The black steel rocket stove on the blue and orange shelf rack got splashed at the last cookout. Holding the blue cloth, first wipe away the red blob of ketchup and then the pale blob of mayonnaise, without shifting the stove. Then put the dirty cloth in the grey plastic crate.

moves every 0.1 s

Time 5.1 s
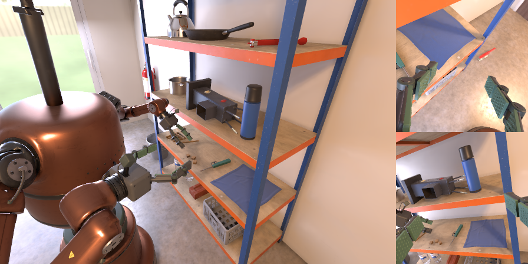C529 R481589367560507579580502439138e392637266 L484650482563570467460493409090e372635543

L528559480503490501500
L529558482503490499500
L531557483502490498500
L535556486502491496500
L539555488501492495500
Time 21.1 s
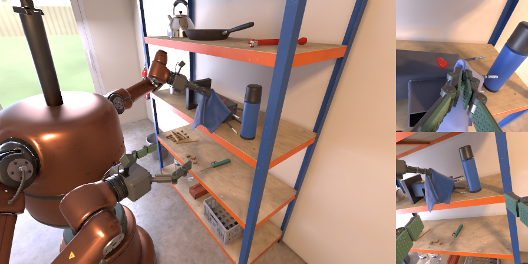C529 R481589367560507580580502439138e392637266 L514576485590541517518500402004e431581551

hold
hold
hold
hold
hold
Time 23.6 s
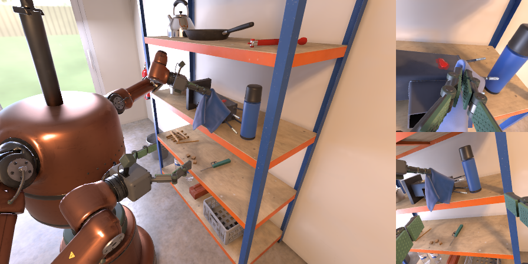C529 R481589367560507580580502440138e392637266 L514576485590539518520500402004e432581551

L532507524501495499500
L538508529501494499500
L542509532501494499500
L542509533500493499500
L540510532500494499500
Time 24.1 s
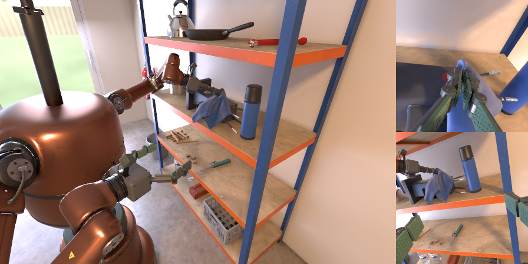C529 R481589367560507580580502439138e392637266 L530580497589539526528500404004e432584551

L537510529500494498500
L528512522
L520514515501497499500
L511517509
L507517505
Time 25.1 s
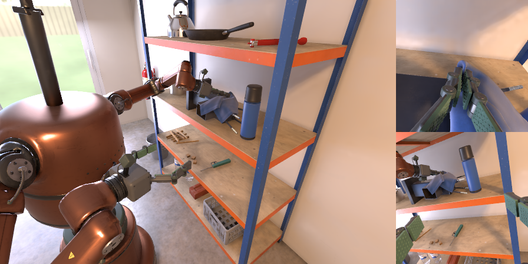C529 R481589367560507580580502440138e392637266 L543588506588537531533500406004e432590551

hold
hold
hold
L496504499
L492505497
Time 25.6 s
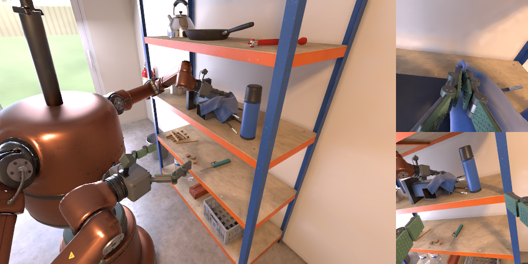C529 R481589367560507580580502440138e392637266 L543588506588537531533500406004e432590551

L490506494
L489505492
L492505490
L493504490
L489504497
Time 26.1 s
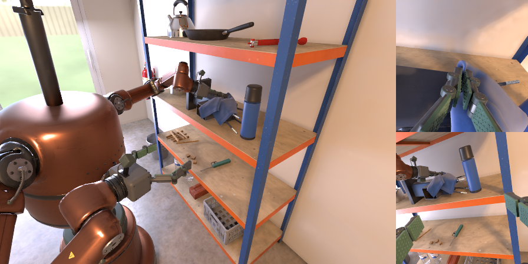C529 R481589367560507580580502440138e392637266 L539588503588536531533500406004e433590551

L485503504
L489503500
L496504491
L500505485
L499504486
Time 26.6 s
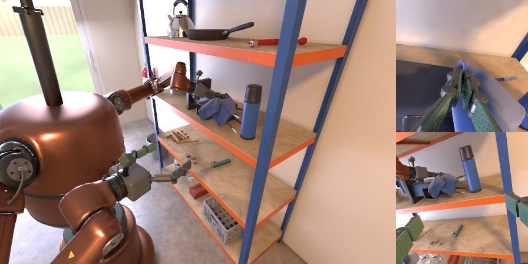C529 R481589367560507580580502440138e392637266 L536588502588537531533500406004e432589551

L492503498e496495502
L486502507e483494508
L487503506e485494507
L492503498e498495501
L500504488500499501500e513496495
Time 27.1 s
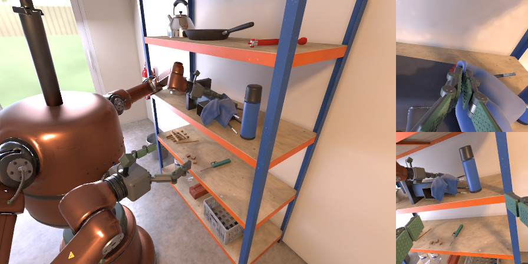C529 R481589367560507580580502440138e392637266 L532588501588537530533500406004e430587552

L506503480
L510494480
L514485485
L524483499
L532488512
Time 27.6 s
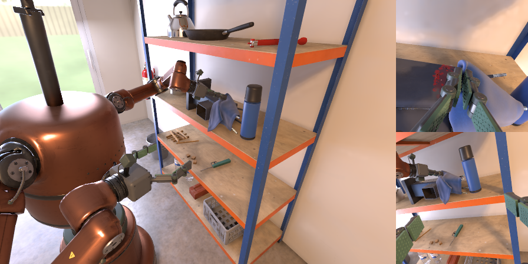C529 R481589367560507580580502439138e392637266 L537585495587538531534500406004e440587548

L534498520
L530507520
L520514515
L511517509
L505514504
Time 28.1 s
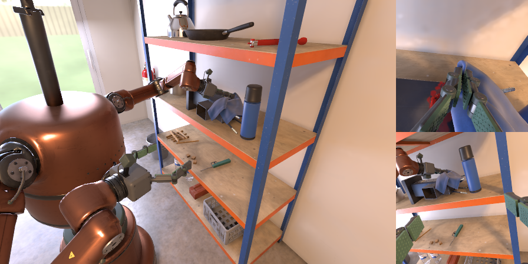C529 R481589367560507580580502439138e392637266 L548588501587538531533500406004e440589547

hold
hold
hold
hold
hold
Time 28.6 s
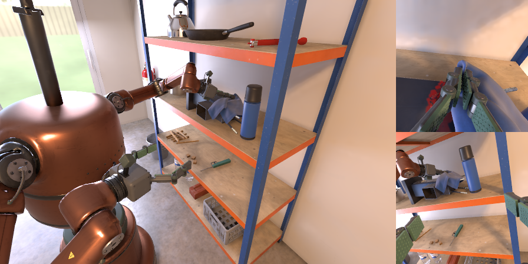C529 R481589367560507580580502440138e392637266 L549589502588537531533500406004e439590547

hold
hold
L499503503
L493503512
L487502523
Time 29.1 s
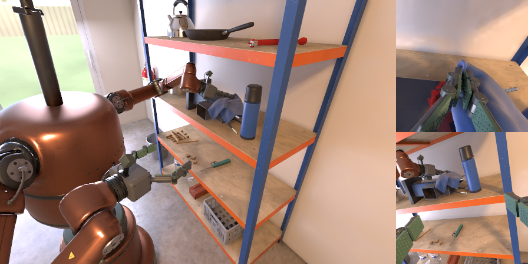C529 R481589367560507580580502440138e392637266 L548589502588537531533500406004e438590548

L481501532
L478500534
L476500527
L477501516
L490504496
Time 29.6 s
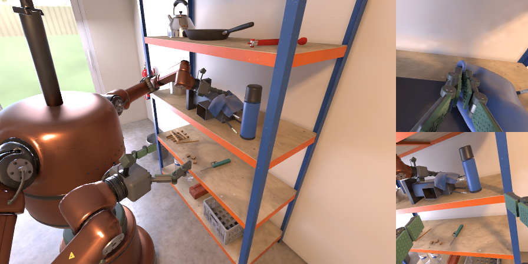C529 R481589367560507580580502440138e392637266 L540588513588537530532499405004e423587554

Re500499500 L506506477e519477493
L518507465e538483485
L523508460e547503482
L513507467
L497505480
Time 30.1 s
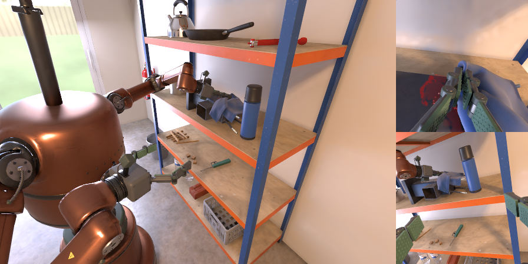C529 R481589367560507580580502440138e391637266 L545589502587537532534500406004e436585549

L482502499
L473501516e467489514
L471500526e462499514
L472501522
L478501511
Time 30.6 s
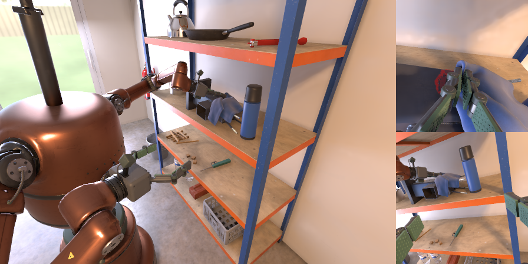C529 R481589367560507580580502440138e391637266 L536589506588537530532499405004e426584553

L492504492
L507506478
L515507467
L515507462
L503505475
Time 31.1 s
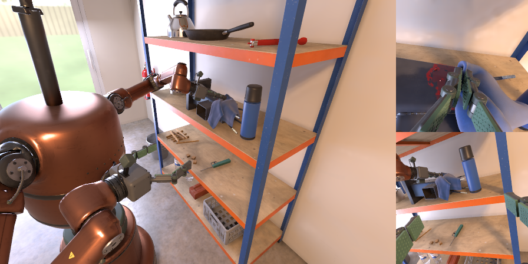C529 R481589367560507580580502440138e391637266 L537589498587537532534500406004e434583550

L487503496
L474498514
L469492520
L469484515e464472510
L472476504e478475504
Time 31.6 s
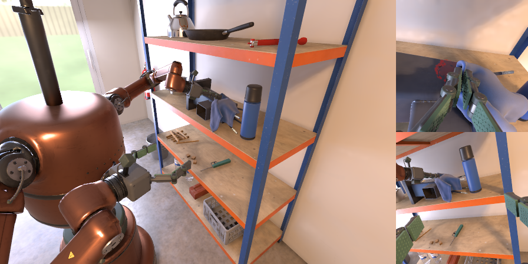C529 R481589367560507580580502440138e391637266 L530588500588537530533500406004e425577553

L468470493500499501500e489477500
L459471485500498502500
L453476483499498503500
L455482484
L465487489
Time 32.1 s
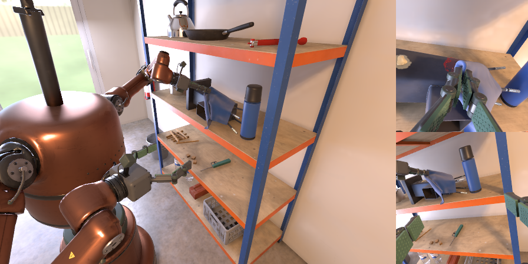C529 R481589367560507580580502440138e392637266 L513577496586540531534500406004e422571553

L480493494
L491497498500499501500
hold
hold
hold
